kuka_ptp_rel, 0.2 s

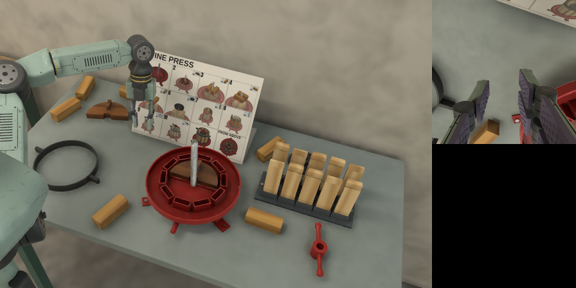R joints -46 112 94 86 57 94 -61, 738 -3 144, -20 -8 -98, 38 -93 0, 32. Torso joints 619. Base. Camera -71 -581 1068, 65 25 -72, 42 -91 6

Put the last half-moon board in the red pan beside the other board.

PTP_REL {A1 0.01, A2 0.05, A3 -0.02, A4 0.06, A5 -0.01, A6 -0.01, A7 -0.08}
SET_base({forward 26.4, left 31.0, turn_left 1.28})
